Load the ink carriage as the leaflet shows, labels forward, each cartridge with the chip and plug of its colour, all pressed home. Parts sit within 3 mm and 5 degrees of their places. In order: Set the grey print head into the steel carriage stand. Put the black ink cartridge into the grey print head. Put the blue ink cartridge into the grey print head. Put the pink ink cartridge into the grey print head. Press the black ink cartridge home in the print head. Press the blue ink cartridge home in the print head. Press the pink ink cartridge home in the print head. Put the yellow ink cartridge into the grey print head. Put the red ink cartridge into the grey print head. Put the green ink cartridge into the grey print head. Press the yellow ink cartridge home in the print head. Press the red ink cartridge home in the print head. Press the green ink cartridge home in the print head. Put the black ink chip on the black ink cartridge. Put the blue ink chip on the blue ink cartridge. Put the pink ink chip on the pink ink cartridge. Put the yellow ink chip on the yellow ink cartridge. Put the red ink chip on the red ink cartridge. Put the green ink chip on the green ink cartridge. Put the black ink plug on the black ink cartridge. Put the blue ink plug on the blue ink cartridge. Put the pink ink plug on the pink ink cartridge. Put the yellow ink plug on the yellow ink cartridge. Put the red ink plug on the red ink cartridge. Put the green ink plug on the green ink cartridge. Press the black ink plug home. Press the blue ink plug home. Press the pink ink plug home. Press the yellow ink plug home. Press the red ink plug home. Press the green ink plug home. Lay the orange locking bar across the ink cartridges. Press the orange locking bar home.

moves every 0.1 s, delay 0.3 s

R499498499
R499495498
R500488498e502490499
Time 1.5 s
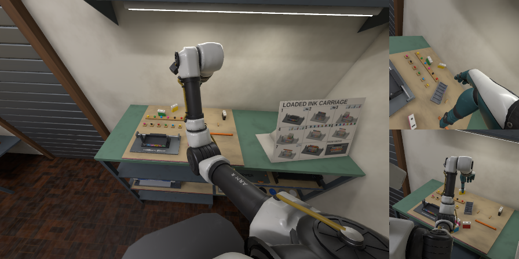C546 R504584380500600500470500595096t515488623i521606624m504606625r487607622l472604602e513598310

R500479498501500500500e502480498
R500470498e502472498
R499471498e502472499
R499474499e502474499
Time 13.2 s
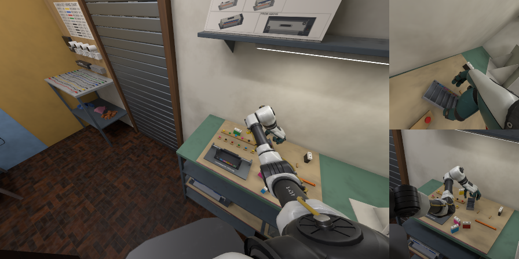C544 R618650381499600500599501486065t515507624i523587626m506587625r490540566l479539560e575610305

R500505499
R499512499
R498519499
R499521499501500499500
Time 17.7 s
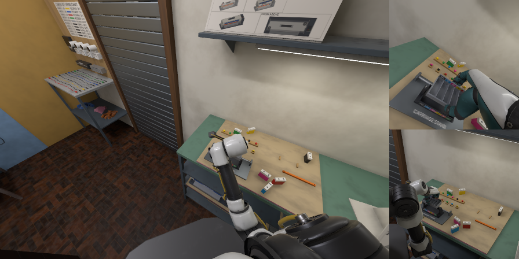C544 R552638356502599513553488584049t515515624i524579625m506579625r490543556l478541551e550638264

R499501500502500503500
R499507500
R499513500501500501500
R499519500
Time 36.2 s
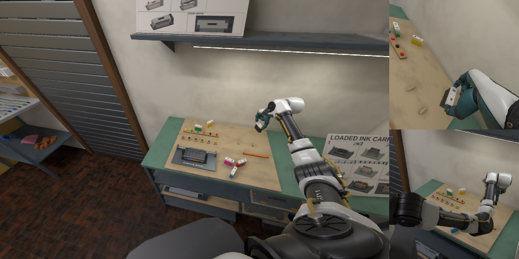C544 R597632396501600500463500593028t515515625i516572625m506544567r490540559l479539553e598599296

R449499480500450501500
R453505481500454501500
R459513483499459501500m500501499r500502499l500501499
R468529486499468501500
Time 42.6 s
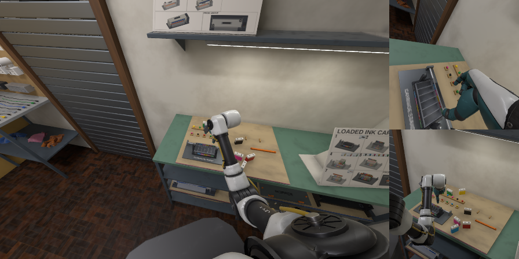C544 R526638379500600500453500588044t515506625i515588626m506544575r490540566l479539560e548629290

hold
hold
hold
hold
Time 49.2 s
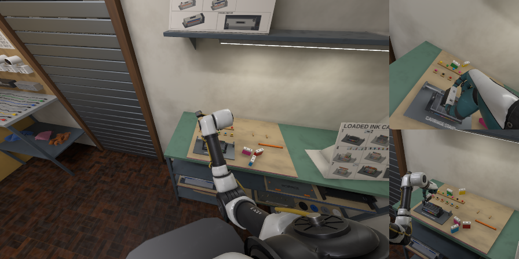C544 R527634382484599505525499597027t514517624i516574625m506545563r490541557l478541551e537629289

hold
R499499499
hold
hold
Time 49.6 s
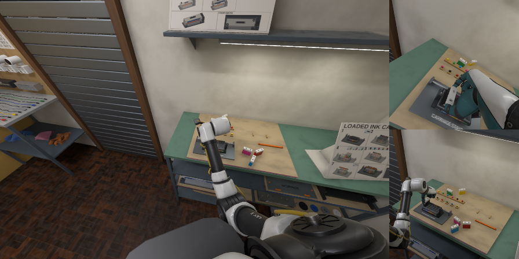C544 R525642381483599504521500598027t515517624i516574625m506545563r490543556l478542551e537632285

R500500501500501501500
R499503502
R499504502501501501500
R499503500
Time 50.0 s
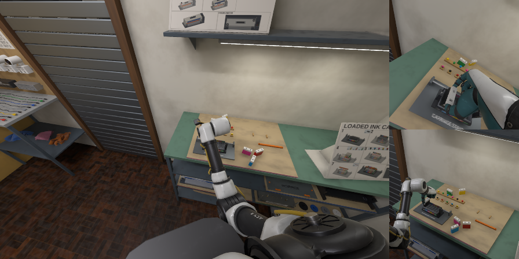C544 R525643381483598504522500598027t515517624i516574625m506545563r490543556l478542550e537632285

R501501498
R502500499500500499500
R500499499499500496500
R496499500498500492500
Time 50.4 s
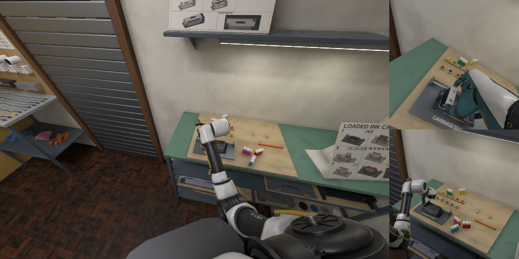C544 R525645382482598505522500597027t515517624i516574625m506545563r490543556l478542550e538632284

R493498500498500489500
R492499500498500489500
R494501500499500492500
R496502500499500495500
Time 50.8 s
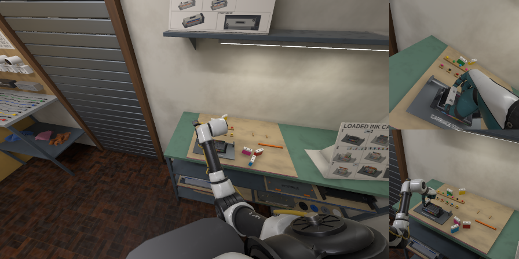C544 R525645382489599503522500597027t515517624i516574625m506545563r490543556l478542550e535631285

R498501499
R499500499500500499500
hold
hold
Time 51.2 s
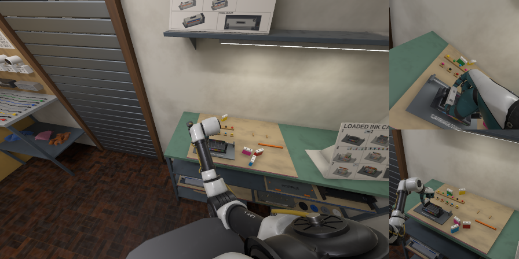C544 R524646383499600501522500598027t515517624i516574625m506545563r490543556l478542550e528630286

Rt501516497i501485497
Rt500505499i500495499
Rt500499500i500501500
Rt500497500i500503500
Rt500496500i500505500
Rt500493500i500510500m500499505r500498504l500499504
Rt500495500i500508500m500498507l500499503
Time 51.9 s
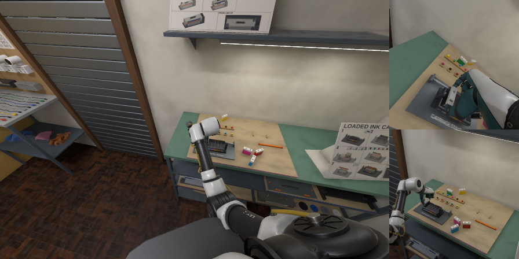C544 R523646383500600501522499598030t515514624i516575625m506545563r490543556l478542550e528630286

Rt500498500i500504500m500498507r500498507l501498506
Rm500500506r500499504l500499502
Rm500501504r500500504l501498503
Rm500501503r500500502l501499503
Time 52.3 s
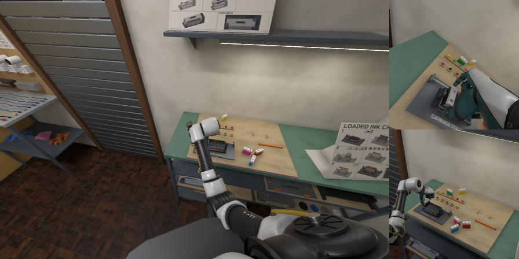C544 R523646382500600501522499598040t515509624i516584625m506543568r490542559l478541553e528630286

Rr500500502l501500503
Rr500500502l500500502
hold
R499496499r500499501l500500501
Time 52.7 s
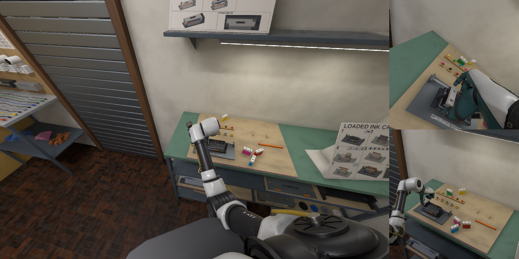C544 R523646382500600501522499598040t515509624i516584625m506543573r490541564l479539557e528630286

R500486498500499500500
R501477495500495500500
R505479486500481500500
R509486475500467500500
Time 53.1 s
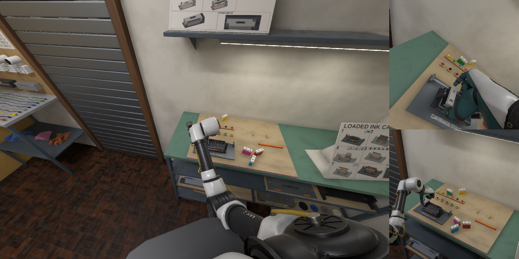C544 R523645382500600501522500598040t515509624i516584625m506544574r490540566l479539560e528629286

R512493467500458500500
R511497467499457500500
R508499475499468500500
R503499486499482500500
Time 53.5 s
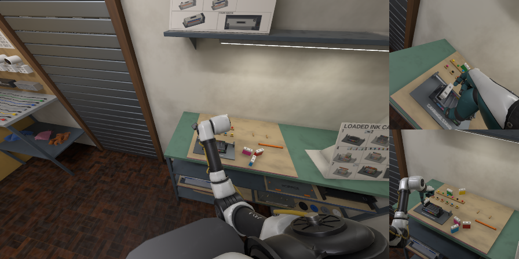C544 R527639374500600501483499599040t515509624i516584625m506544574r490540566l479539560e541632284

R499499494499493500500
hold
hold
hold
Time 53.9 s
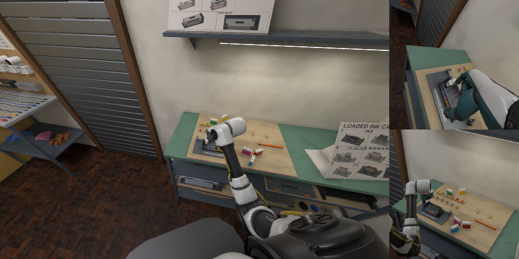C544 R528639368500600500454500589040t515509624i516584625m506544574r490540566l479539560e553633282

hold
hold
R500499500
hold
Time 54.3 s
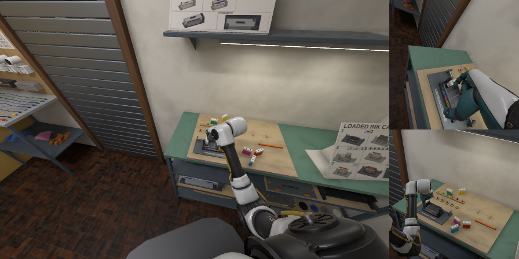C544 R529639368500600499453501589040t515509624i516584625m506544574r490540566l479539560e555633282

hold
hold
B500499495
B498495481
B497491463
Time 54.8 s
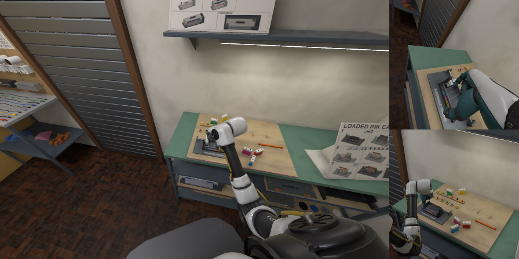C544 R529639368500600499454501589040t515509624i516584625m506544574r490540566l479539560e555633282

B496488450
B495487446
B496489455
B498493471
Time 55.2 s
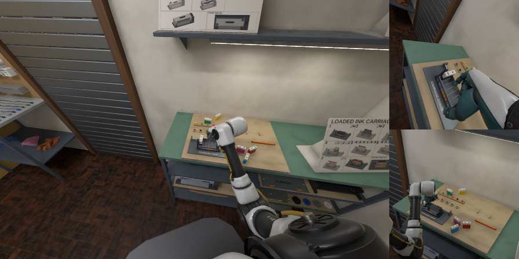C544 R530639368500600499454501589040t515509624i516584625m506544574r490540566l479539560e554632283

R496498499
hold
hold
hold
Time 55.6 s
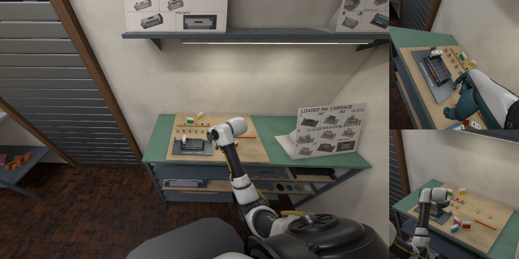C544 R528639368500600500454500589040t515509624i516584625m506544574r490540566l479539560e553633282

hold
hold
hold
hold
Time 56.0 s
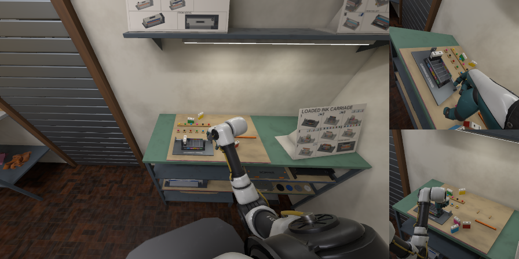C544 R529639368500600499454501589040t515509624i516584625m506544574r490540566l479539560e555633282

hold
R503498499500497500500t500512500i500488500
R510498499500493500500t500513499i500487499m500500499r500500499l500500499
R523498499500484500500t500503500i500497500m500500501r500501500l501500500
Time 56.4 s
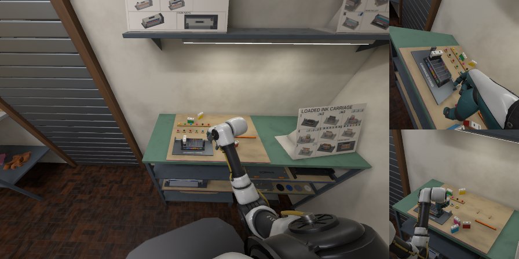C544 R529639368500600499454501589040t515509624i516584625m506544574r490540566l479539560e555633282

R534498498500477500500t500502500i500498500m500500501
R540499497500472500500t500501501m500500501r500500501
R542508496500469501500
R545520496500467501500t500509499i500491499m500500499r500500499l500500499
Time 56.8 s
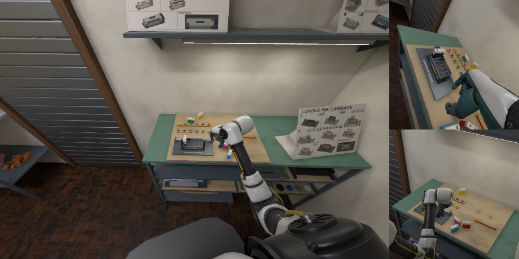C544 R538639368501600499437501577027t515517624i516576625m506543574r490541566l479539560e575626283

R534524497500476501500t502528492i503473492m500500497r500500497l500500498
R517518499501488501500t499500500i500501500m500501500r499500500l499500500
R503510499t500492502i499510502m500500501r500500501l500500501
R499503499500499500500t499485503
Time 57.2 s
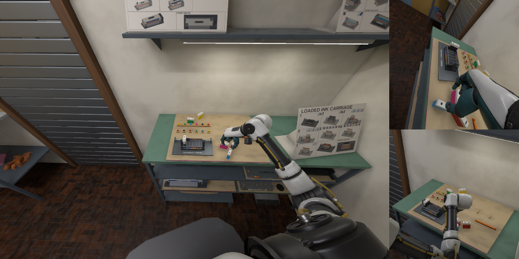C544 R554646367501600500411501546008t515530623i516562623m506543573r490540565l479539559e597611283

Ri499505501
hold
R500499500t500505500i499498500
R500505500t500506500i500495500
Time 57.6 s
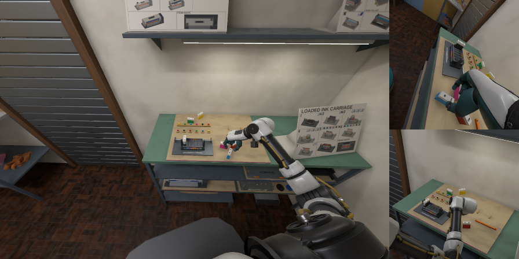C544 R555648366500600500409500542021t515522624i515572625m506544574r490540566l479539560e597611282

R500513500i500495500
R500518499500501500500t500504500i500495500
R499517499t500503500i500495500
R499511500t500503500i500495500
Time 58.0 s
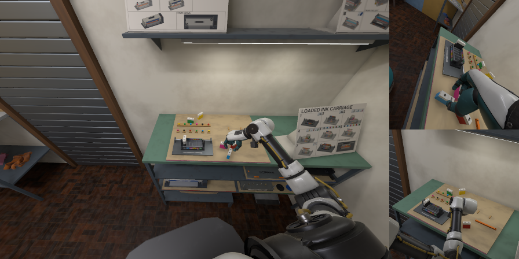C544 R555651367500600500410500543014t515527624i515568626m506543574r490540566l479539560e596613282

Rt500503500i500494500
Rt500504500i500494500
Ri501494500
Rt500499500i501497500
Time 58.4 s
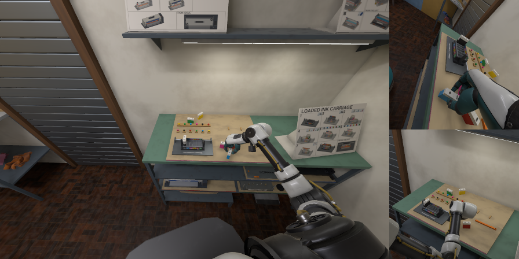C544 R555657367500600500410500543007t515530624i515563626m506543574r490540566l479539560e594615281

Rt500506498i501493497m500500499r500500499l500500499
R499490499t501513496i502488495m500500497r500500497l500500497
R499478499t502517494i502486494l501500497
R499462501500502499500t502516495m500500497r500500497
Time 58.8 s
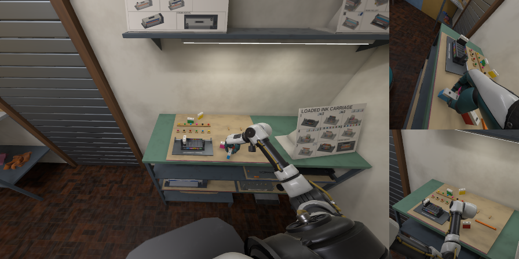C544 R555656367500600500410500543005t515531624i516558626m506543574r490540566l479539560e594615281

R499449503500504500500m500500497r500500497l501501497
R498449508500513500500m500500497
R497460516500523500500m500500497r500500497l500500498
R496477524500534500500m500500497r500500497l500500498
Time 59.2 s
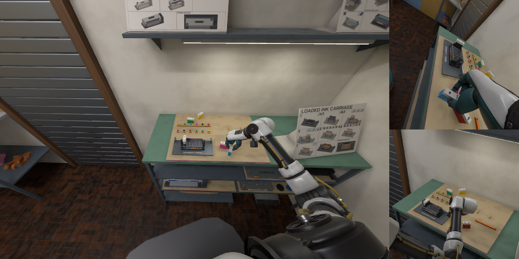C544 R555643367500600500411500546003t515532624i516558625m506544570r491540562l479539556e599609283

R495489531500542500500
R495498534500547500500m500500497r499501498l500501498
R495499535500548499500
R496502534500548499500m500500497r500501498
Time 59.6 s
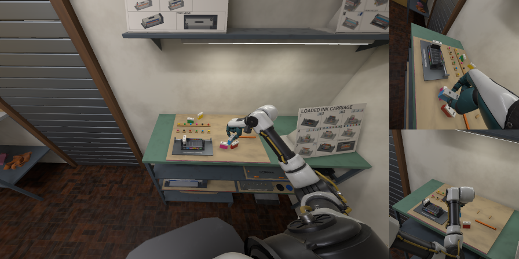C544 R554632377500600500439500579003t515532624i516558625m506544567r491540559l479540553e592613288

R496506532500546499500
R496520529500542499500m500501498r500501499l500501499
R496536523501534498500
R497546515501524498500
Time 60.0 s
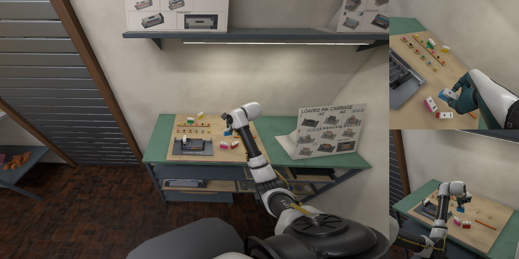C544 R554633391499600499501501600003t515532624i516558625m507544564r490541557l479541552e564622297

R498546507500513498500r499502499
R499533501
R499517498
hold
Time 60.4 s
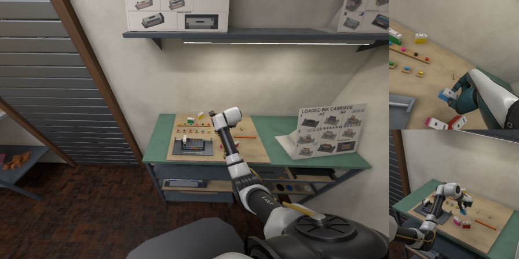C544 R553649398499600500537501593004t515532624i516558625m507545563r490542556l478542551e550623299

R500500499
hold
hold
hold
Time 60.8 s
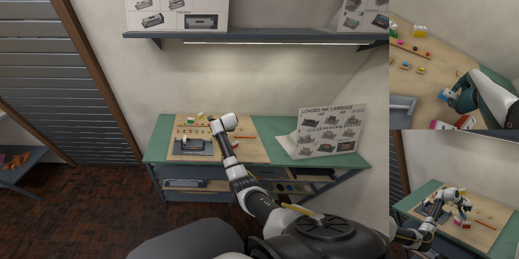C544 R553654398500600500537500593004t515532624i516558625m507545563r490543556l478542551e549624298

R499498498
R499498498501500500500
R499502498502500501500
R500505498
R501505498501500501500
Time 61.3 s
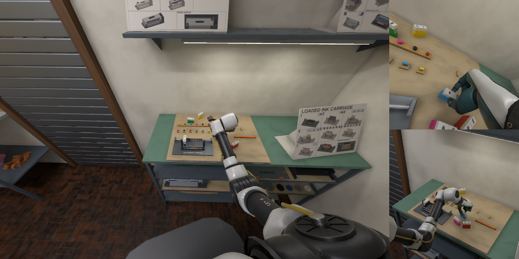C544 R553654398500600500537500593004t515532624i516558625m507545563r490543556l478542551e549624297

R500502499501500501500
R500500499
hold
hold
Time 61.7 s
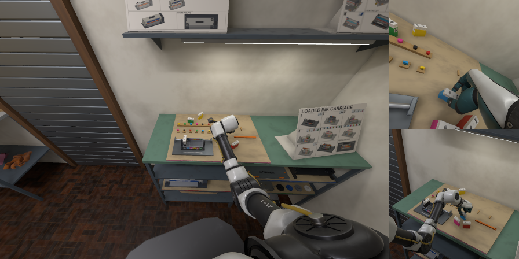C544 R553657398499600502537499593004t515532624i516558625m507545563r489543556l478542551e550625296

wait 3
R499498498
Rt503516495
hold
hold
Rt501508498i501493498
Rt499500500i500499500
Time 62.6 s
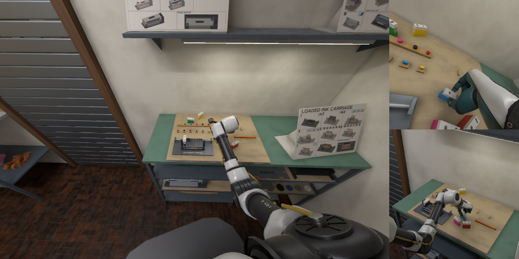C544 R553657398499600502537499593004t515532624i516558625m507545563r490543556l478542551e550625296

Rt500498500i500502500
Rt500496500i500504500
Rt500490500i500512500m500500502r500499502l500499501
Rt499488500i499513500m500497504r501496503l501497503
Rt499493500i499509500m500500505r500499505l501498505
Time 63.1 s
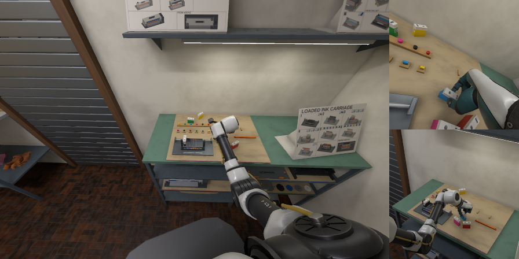C544 R553657398499600502537499593008t516530624i516561625m507545563r490543556l478542551e550625296

Rm500500506r500499503l500499503
Rm500500506r500501505l500500502
Rm500500506l500501503
R499497499m500500502
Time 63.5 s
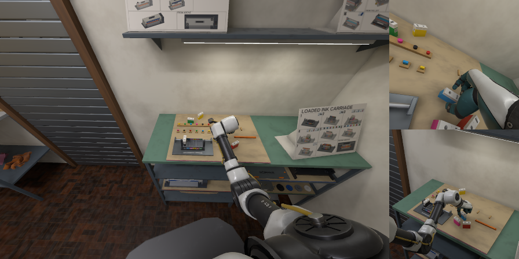C544 R553657398499600502537499593023t515520624i515573625m507544567r490541560l479539555e550625296

Rm500500502r500500502l500500503
R499490499
R499481499499500499500
R499477499r500499501l501500501
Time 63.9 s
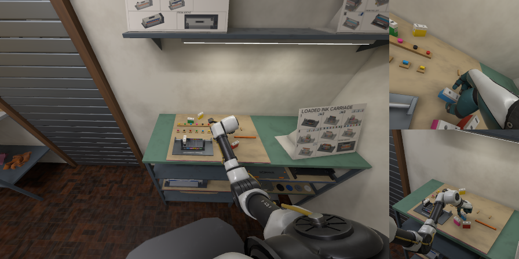C544 R553656398499600502537499593023t515520624i515573625m507544573r490541564l478540558e550625296

R499482499499500499500
R500490499
hold
hold
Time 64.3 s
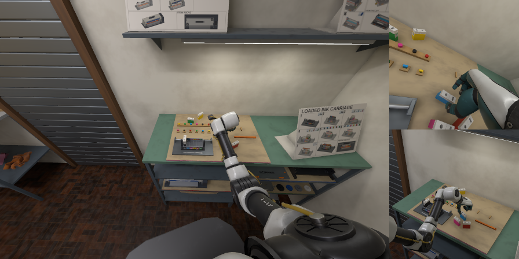C544 R553650398500600501537499593023t515520624i515573625m507543574r490540566l479539560e550624298

hold
R499498498500499500500t500488500i500512500
R499497499500496500500t500486500i500514500
R499497499500488499500
R499497499500478499500
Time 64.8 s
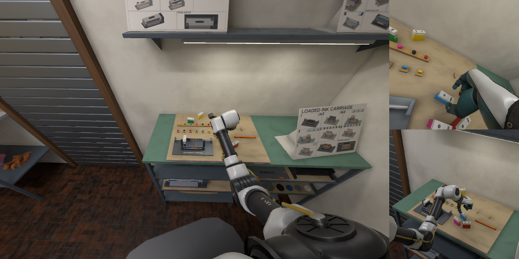C544 R553649398500600500537500593026t515518624i515576626m507543574r490540566l479539560e550624298

R499498498500468500500
R500498499500459500500
R499498499500453500500
R499498499500450501500
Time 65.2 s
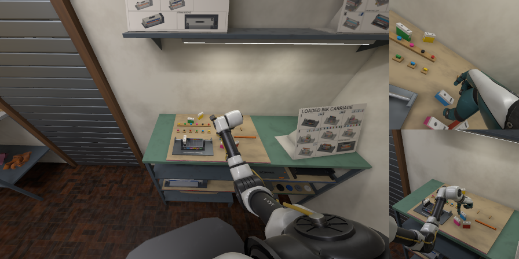C544 R553649398501600500510500600043t515507624i515587625m507543574r490540566l479539560e556624297

R498497499500449501500
R499496499500450501500
R498497499500455501500
R499497499500461501500
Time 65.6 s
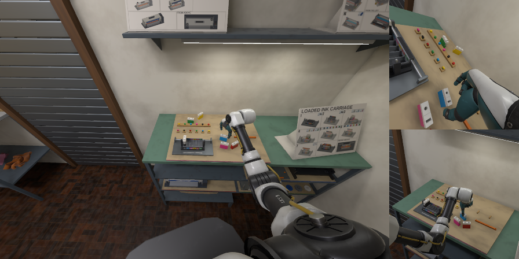C544 R552649398501600500444501583044t515506624i515587625m507543574r490540566l479539560e567617302

R498497499500471501500
R498497499500481500500
R499498498500491500500
hold
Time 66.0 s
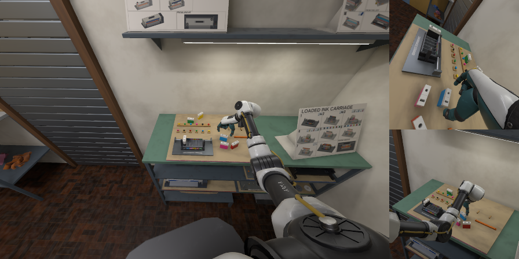C544 R552649398500600500410500544044t515506624i515587625m507543574r490540566l479539560e567608310

hold
hold
R499506498500503500500t500506500i500495500
R499514498500505500500
